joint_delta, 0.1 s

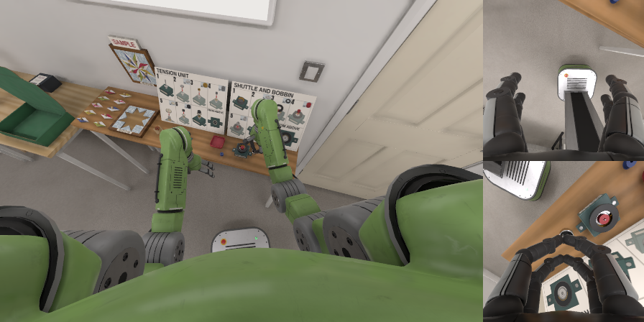R joints -8 6 31 77 115 153 94, 517 -135 964, 0 -1 -100, 87 49 -1, 0, tips 18 -7 146, 18 7 146, -18 5 146, -18 -6 146. L joints -6 -44 85 65 129 136 -136, 405 165 982, 0 0 -100, 0 -100 0, 126, tips 18 74 147, 18 -74 147, -18 -74 147, -18 74 147. Torso joints 816. Camera 97 -6 1644, 47 -5 -88, -10 -99 0

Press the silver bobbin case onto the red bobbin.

R488514514463527474361500t500511495i500485492m500485492r500515492
